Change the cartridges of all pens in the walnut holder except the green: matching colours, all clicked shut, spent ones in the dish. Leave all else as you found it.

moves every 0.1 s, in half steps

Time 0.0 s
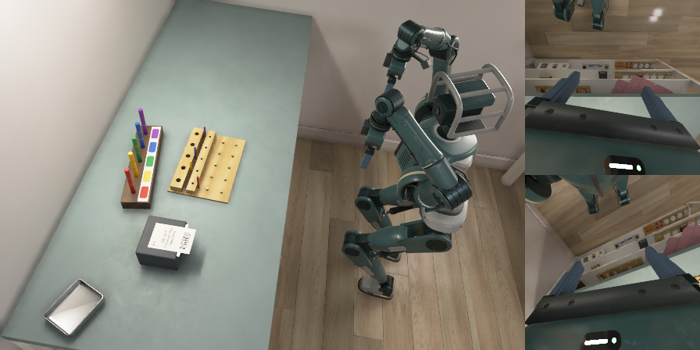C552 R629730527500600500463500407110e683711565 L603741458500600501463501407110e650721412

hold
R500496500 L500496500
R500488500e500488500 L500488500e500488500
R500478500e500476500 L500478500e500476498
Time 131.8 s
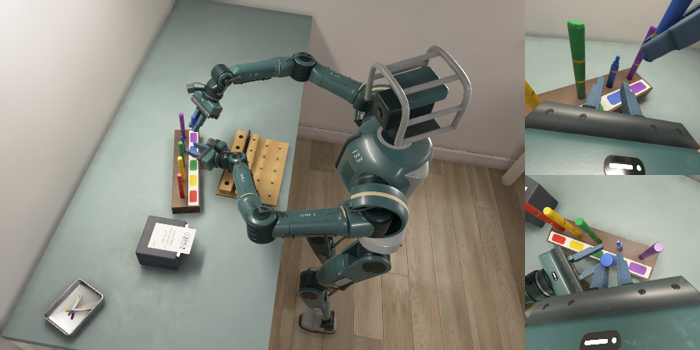C552 R460765500454582467441499580015e554728547 L458781493421530553556501583030e519744393

R500502498
hold
hold
hold
R494502498
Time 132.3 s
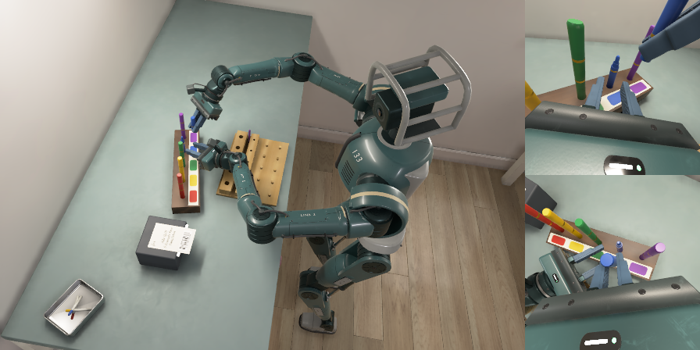C552 R460765500453582467441499581015e554728546 L458781493421529553556501583030e519744393

R484506497
R470510492
R459514488
R459514486
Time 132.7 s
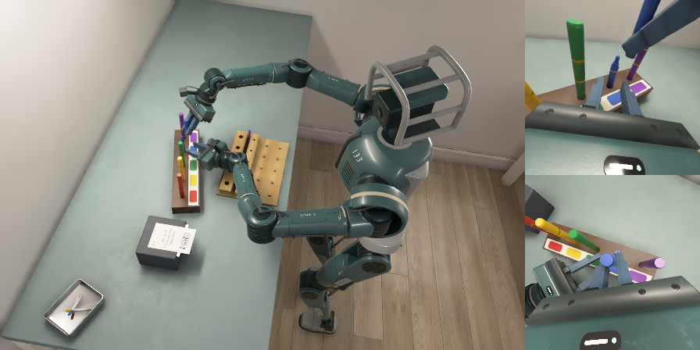C552 R453768498454582467441500581015e551729539 L458781493421529553556501583030e519744393

R465512490
R480512495
R490516499
R496524500
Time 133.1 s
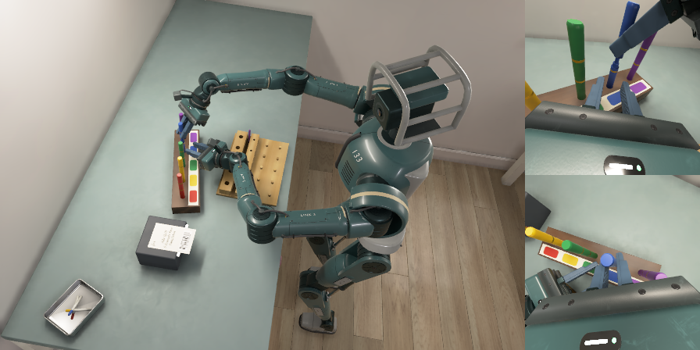C552 R449771497454582467441499581015e548731532 L458781493421529553556501583030e519744393

R500528500
R500524500
R500516502
hold
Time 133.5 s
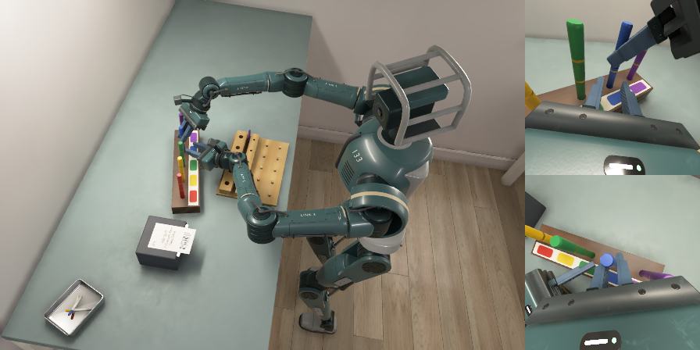C552 R449776497454582467441499581015e548734532 L458781493421529553556501583030e519744393

hold
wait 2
R500506500
R500514500
R500520500
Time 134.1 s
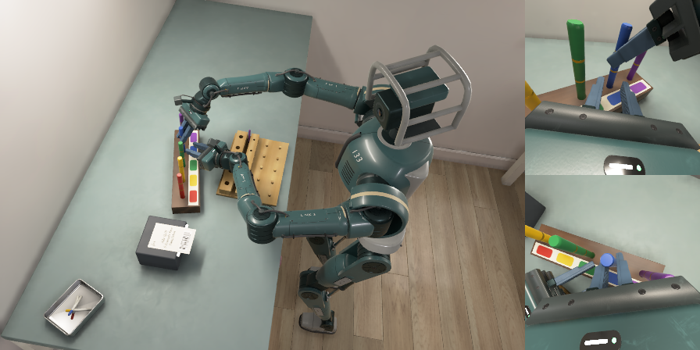C552 R449776497453582467441499581015e548734532 L459781493421529553556501583030e519744393

R500526500
hold
hold
R500516500
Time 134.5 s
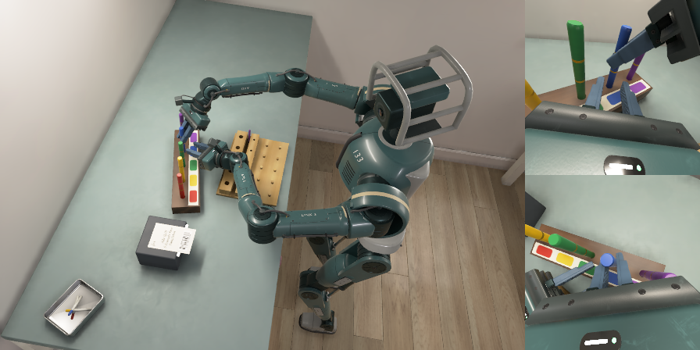C552 R449776497453581466441499581015e548734532 L459781493421529553556501583030e519744393

R500506500
R498496500
R500490500
R500488500
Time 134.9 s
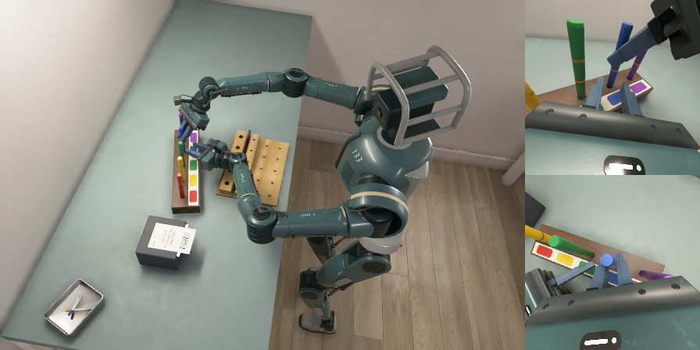C552 R449775497454582467441499581015e548734532 L458781493421529553556501583030e519744393

hold
hold
hold
hold
R500506500
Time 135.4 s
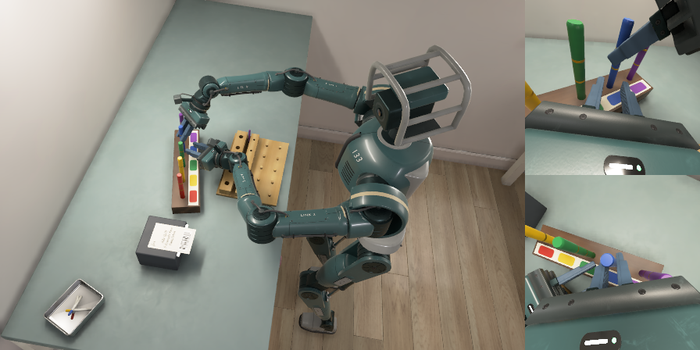C552 R449774497453582467441499581015e548733532 L458781493421529553556501583030e519744393

R500512500
R500512500
hold
hold
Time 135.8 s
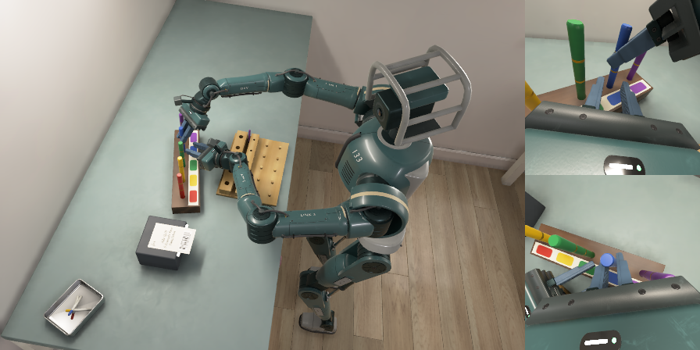C552 R449776497453582467441499581015e548734532 L458781493421529553556501583030e519744393

R500502500500500500515
hold
hold
hold
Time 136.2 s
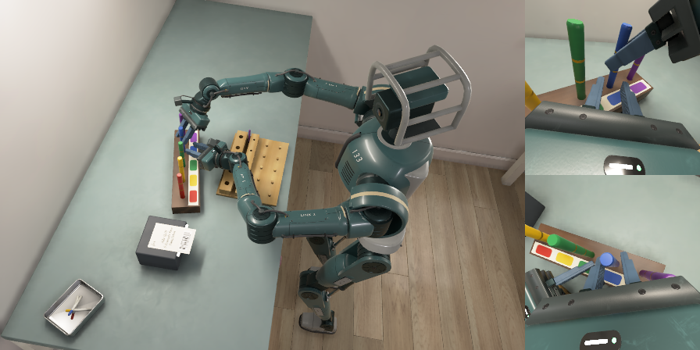C552 R449776497453582467441499581030e548734532 L458781493421529553556501583030e519744393

R500496500
R500494500
R500478500 L500492500
R500454500 L500480500
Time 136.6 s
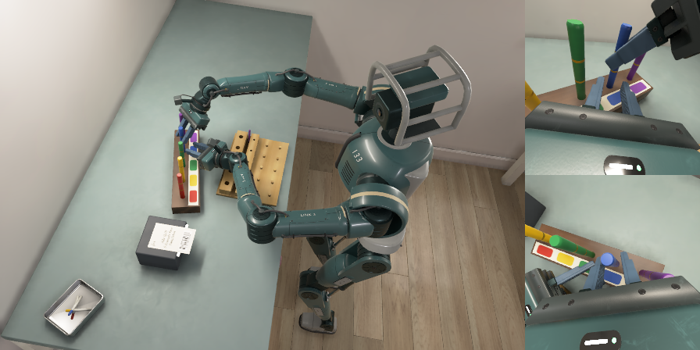C552 R449774497454582467441499581030e548733532 L458781493421530553556501583030e519743393

R500430500 L500456500
R500420498 L500428500
R500428506 L498410506
R499452518496498504500 L499410514502498500500
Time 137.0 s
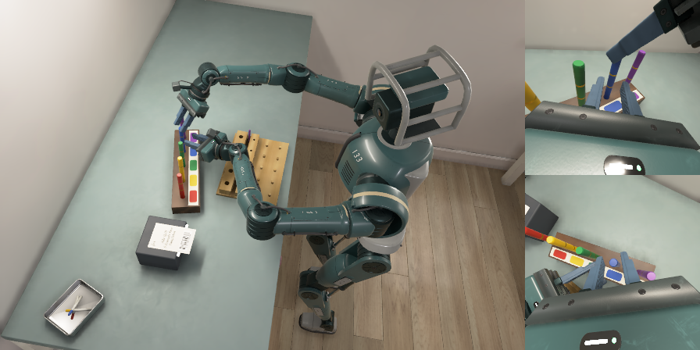C552 R449759497453582467441499581030e548726529 L458767493421529553556501583030e519735392

R494476542493494510500 L498428536500496500500
R490492569487490515500 L495456566500492500500
R490498573485488517500 L494486576500490500500
R493500558489492515500 L495512566500490500500
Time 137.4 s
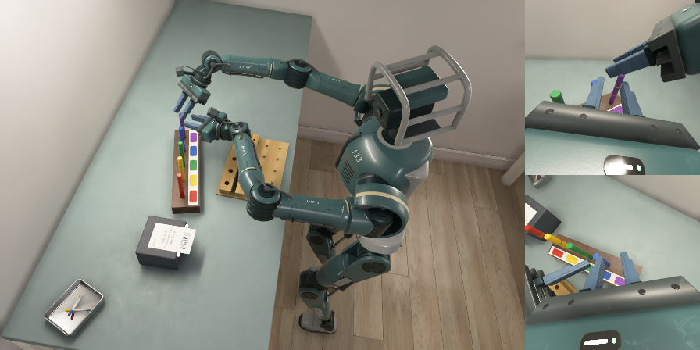C552 R448756509448574457436500577030e550728537 L458757505418529549552501586030e519729405

R496500530494494508500 L498538542500492500500
R499498510 L499564518
L500584504
L500588500
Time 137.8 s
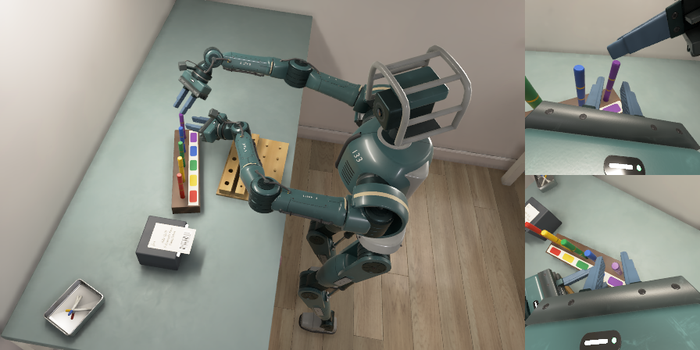C552 R447756513447571454434499575030e550729539 L457769510416529546548501587030e520737413

L502574500
L500552498
L500528500
L500512500
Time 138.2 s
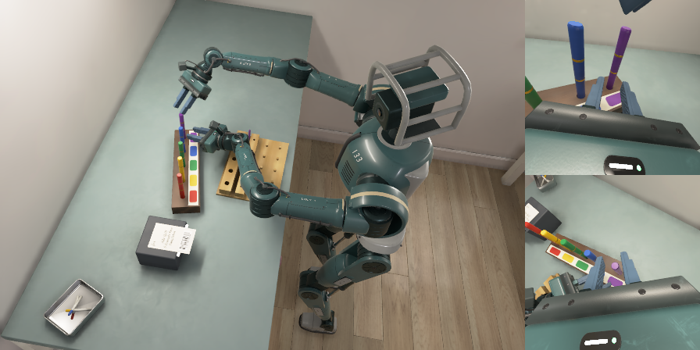C552 R447756513447571454434499575030e550729539 L457780510416529546549501587030e521745414

hold
hold
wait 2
R500510500 L494502504
R500522500498500500500 L486506509
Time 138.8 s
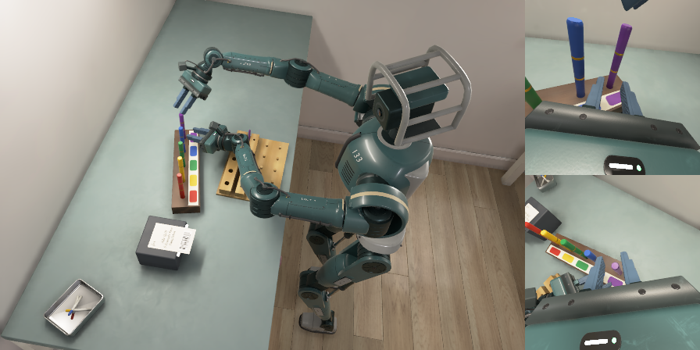C552 R447756513447571454434499575030e551729539 L457781511416529546549501587030e521745415

R498544502 L475512515
R498560502 L463516520
R500570498 L461518522
R500566498 L465516520
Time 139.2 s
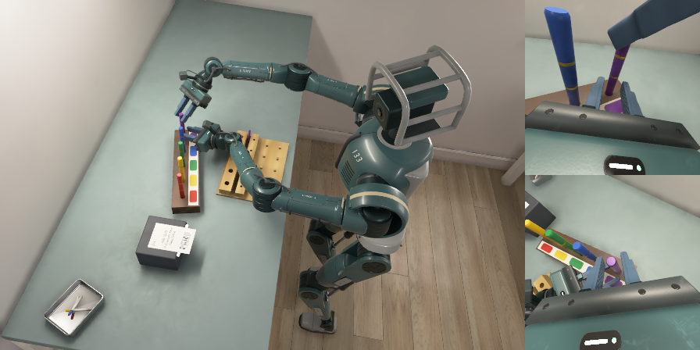C552 R447768513447571454434500575030e551736541 L450784515416529546549501587030e524748422

R500550500 L475510513
R500532500 L486506507
R500514500
hold
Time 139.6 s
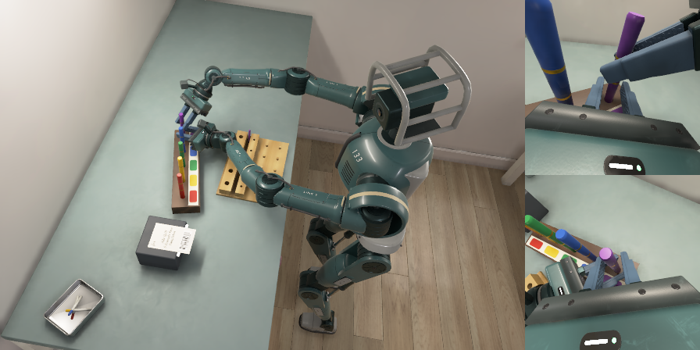C552 R447776513447571454434500575030e551740541 L447785517416529546549501587030e526749426

hold
hold
hold
R500500500500500500470 L500500500500498500470
L498500498
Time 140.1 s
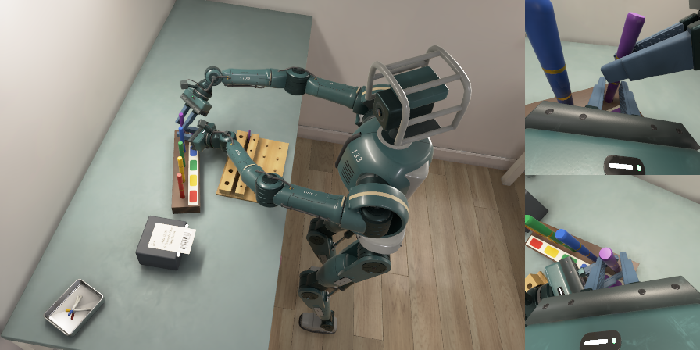C552 R447776513447571454434500575023e551740541 L447785517416529546548501588020e526749426

hold
hold
hold
hold
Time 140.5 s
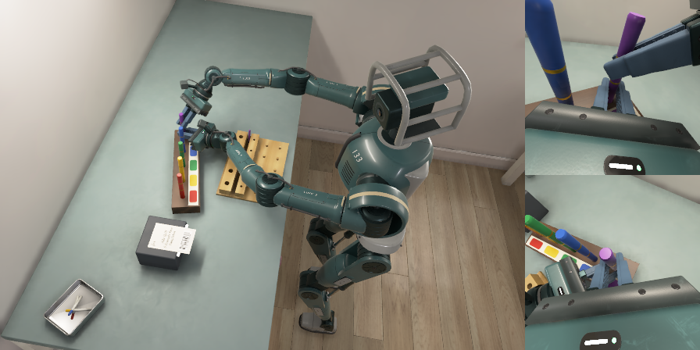C552 R447776513447571454434500575015e551740541 L446785517416529546548501588014e526749427

hold
hold
hold
hold
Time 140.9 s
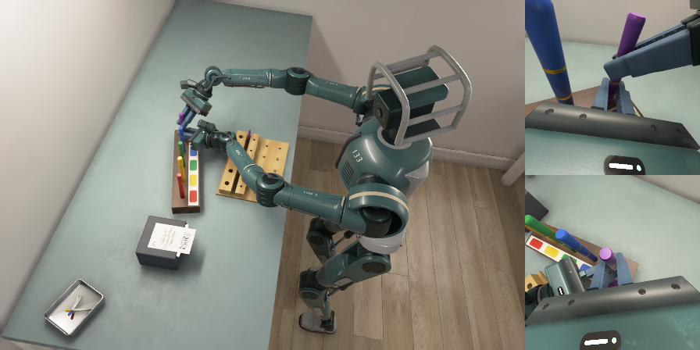C552 R447776513447571454434500575015e551740541 L446785517416529546548501588014e526749426

R500500502
L498500498
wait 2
R500496500 L498502498
R500492500 L498504498
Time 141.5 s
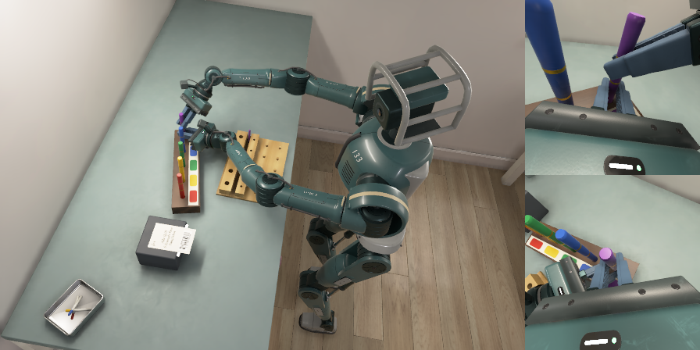C552 R447775513447571454434500575015e551740541 L446785517416529546548501588014e526749426

R500486500 L498506498
R500478500
R500478502 L498506498500500500500
R498478500 L498504498
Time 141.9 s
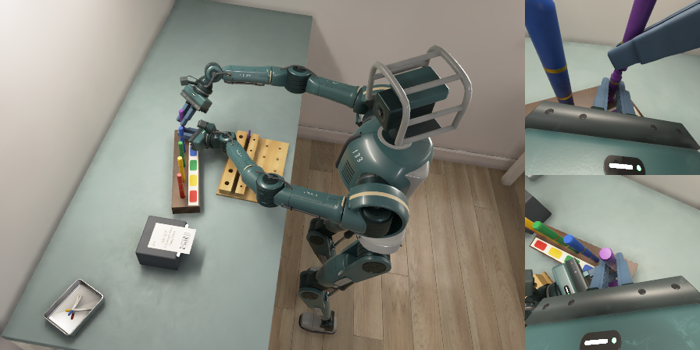C552 R447771514447571454434500575015e551738541 L446785516416529546548500588014e526749426

R500480500 L498502498
R500484498 L498500498
hold
hold
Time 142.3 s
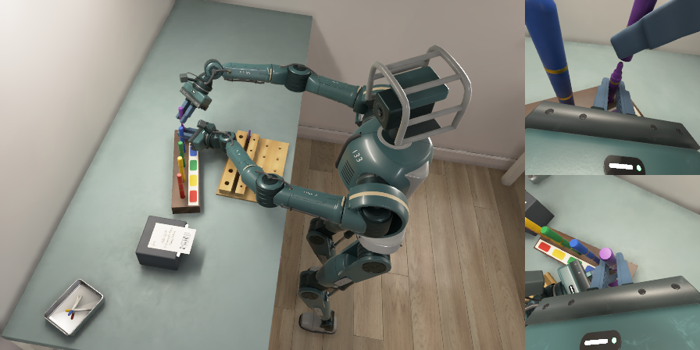C552 R447768513447571454434500575015e551736541 L446785516416529546548500588014e526749426

hold
R502486504500498500500 L498500500500500500512
R509470510502496500500
R521448527504488498500
R538436544504478496500 L504498502
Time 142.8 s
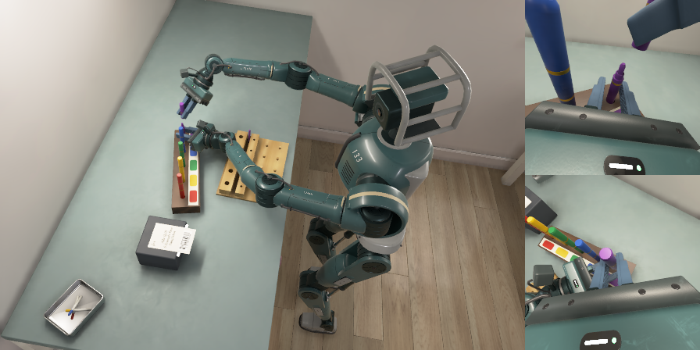C552 R449763516449572453431499572015e552733542 L446785516416529546548500588026e526749426

R551442559506470496500 L504486502
R560462567508466496500 L502472500
R556482565506468496500 L502456500e491464490
R547494554504474496500 L502448500
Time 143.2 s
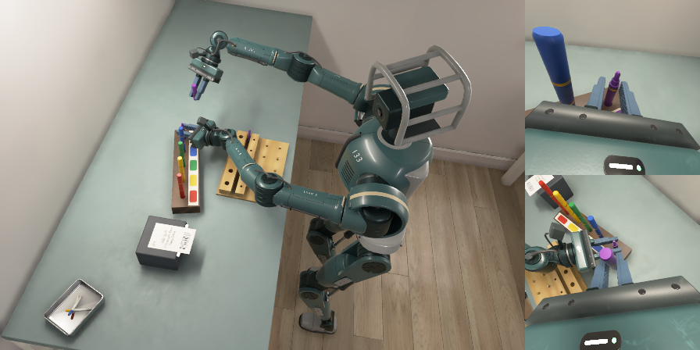C552 R461753529463575446417499555015e553727544 L447780516416529546548500588026e524745425

R532502532504482496500 L502454500
R515500515 L502472498
R504500504502498498500 L500486498
hold
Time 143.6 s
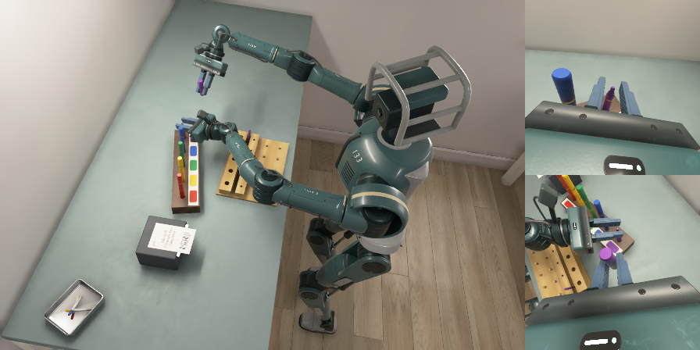C552 R465753534469577444412499548015e553725543 L447773516416529546548500588026e523741423

hold
hold
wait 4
L502500502
hold
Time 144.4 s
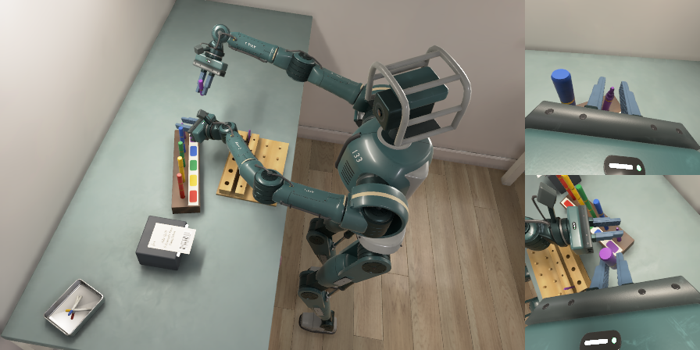C552 R465753534469577444412500548015e553725542 L447773516416529546548500588026e523741423

hold
hold
L500500500500500500480
hold
hold
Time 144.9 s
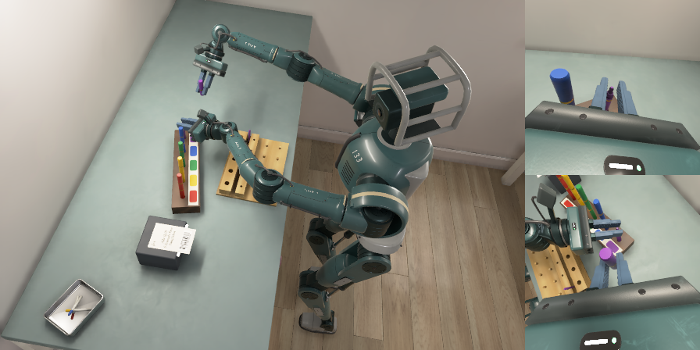C552 R465753534469577444412500548015e553725542 L447773516416529546548500588014e524741424

hold
hold
hold
L500500500500500500497
hold
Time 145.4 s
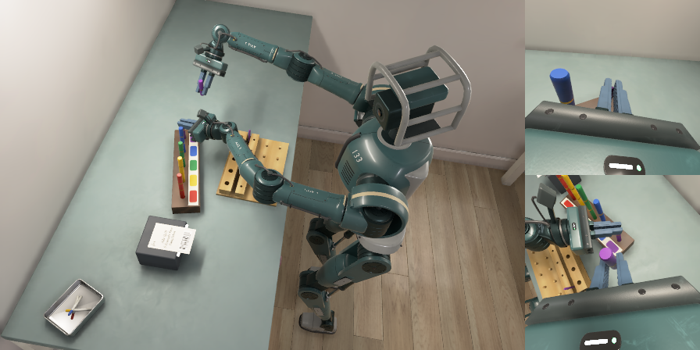C552 R465753534469577444412500548015e553725542 L447773516416529546548500588006e524741424

hold
L500500500500500500506
hold
hold
L500490500
